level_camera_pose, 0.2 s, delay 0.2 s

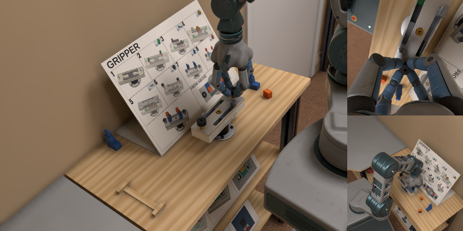R 85 617 831, 1 100 0, -46 0 89, 18, tips 0 -19 156, 19 0 156, 0 18 156, -18 0 157. Base. Camera 722, -9 64 77, 99 14 0
R521654458501600500454500589018t500500500i500500500m500500500r500500500 B500500500

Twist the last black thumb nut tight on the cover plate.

R521654458500600500542500591003t500519490i471500481m500471481r530500481
